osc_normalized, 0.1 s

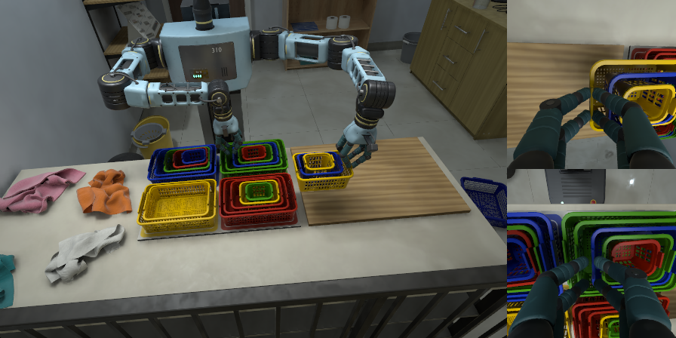R 358 57 116, 0 7 -100, 1 100 7, 6, tips 19 -11 131, 19 11 131, -19 11 131, -19 -11 131. L 550 416 188, 0 -14 -99, -1 -99 14, 0, tips 19 7 130, 19 -7 130, -19 -7 130, -19 7 130. Base. Camera 1191 114 806, -72 2 -70, 7 100 -5

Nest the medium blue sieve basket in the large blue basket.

[-0.004, 0.005, -0.037, -0.001, 0.001, 0.014, 0.89, 0.000, 0.000, 0.000, 0.000, 0.000, 0.000, 0.000, 0.000, 0.000, 0.000, 0.000, 0.000, 0.000, 0.000, 0.000, 0.000, 0.000, 0.000, 1.00, 0.000, 0.000, 0.000, 0.000, 0.000, 0.000, 0.000, 0.000, 0.000, 0.000, 0.000, 0.000, 0.000, 0.000, 0.000]
